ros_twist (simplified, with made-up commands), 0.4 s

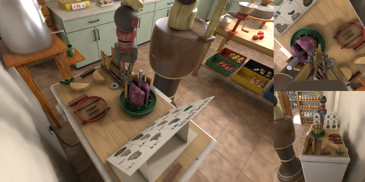R 529 242 206, -1 0 -100, 92 -39 -1, 11. Base. Camera 746 709 674, -35 -58 -73, -88 46 6

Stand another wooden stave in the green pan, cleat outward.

twist: {linear: {x: -0.005, y: 0.001, z: -0.020}, angular: {x: 0.00, y: 0.00, z: 0.00}}
gripper: {position: 0.000}
cmd_vel: {linear: {x: 0.000, y: 0.000}, angular: {z: 0.000}}
